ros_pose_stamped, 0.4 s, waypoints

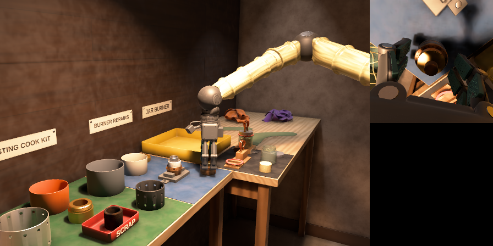R 719 -192 905, 0 0 -100, 42 -91 0, 78. Base. Camera 320 854 1298, 42 -88 -22, -90 -43 1
pose: {position: {x: 0.7191, y: -0.1922, z: 0.9052}, orientation: {x: -0.976, y: -0.217, z: -0.001, w: 0.002}}
gripper: {position: 0.0783}
base: {forward: 0.0000, left: 0.0000, turn_left: 0.000}

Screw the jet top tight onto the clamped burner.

pose: {position: {x: 0.7185, y: -0.1926, z: 0.8827}, orientation: {x: -0.976, y: -0.217, z: -0.002, w: 0.002}}
base: {forward: 0.0001, left: 0.0000, turn_left: 0.000}
